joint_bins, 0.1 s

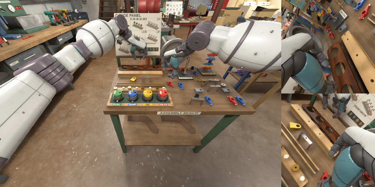R joints 128 52 -87 106 73 -61 33, 810 -167 118, 1 1 -100, 91 42 1, 47, tips 22 12 153, 22 103 154, 8 55 93. L joints 119 17 -65 52 94 -67 -63, 1011 9 123, 31 -1 -95, -8 100 -4, 26, tips 21 -26 153, 22 -90 154, 8 -55 93. Torso joints 274. Base. Head 0 43. Camera 263 0 448, 73 0 -68, 0 -100 0

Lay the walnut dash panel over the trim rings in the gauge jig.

128 128 128 128 128 128 128 101 128 128 128 128 128 128 128 128 128 127 124 129 119 128 128 120 56 128 128 128 128 128 128 128 128 128 128 128 128 128 128 128
